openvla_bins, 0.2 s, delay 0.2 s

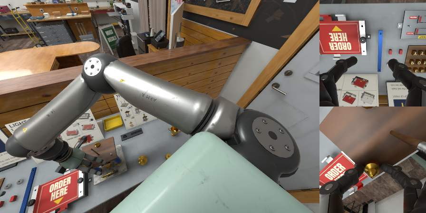R -374 289 531, 0 67 75, 98 13 -12, 30, tips 0 -25 145, 23 102 130, 0 23 147, -23 101 131. L -676 373 365, 0 66 75, -94 26 -23, 55, tips 0 37 145, 23 -102 129, 0 -36 147, -23 -103 129. Base. Camera 786, 0 -66 -75

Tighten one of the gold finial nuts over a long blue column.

128 128 128 128 128 128 18 128 128 128 128 128 128 128 128 128 128 128 128 128 128 128 128 128 128 113 128 128 128 128 128 128 128 128 128 128 128 128 128 128 128
